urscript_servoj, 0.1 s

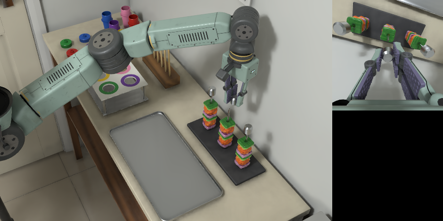R joints -21 109 86 48 78 106 124, 874 -47 204, 1 0 -100, -45 89 0, 20. Torso joints 605. Base. Camera 421 -857 1049, 21 68 -70, 95 -30 -1
servoj([-0.3685, 1.9084, 1.4992, 0.8306, 1.3641, 1.8424, 2.1724])
rq_move(212)
set_torso([0.605])
set_base([0.000, 0.000, 0.0000])

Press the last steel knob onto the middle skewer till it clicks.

servoj([-0.3719, 1.9088, 1.4976, 0.8391, 1.3623, 1.8426, 2.1665])
rq_move(230)
set_base([0.000, 0.000, 0.0001])
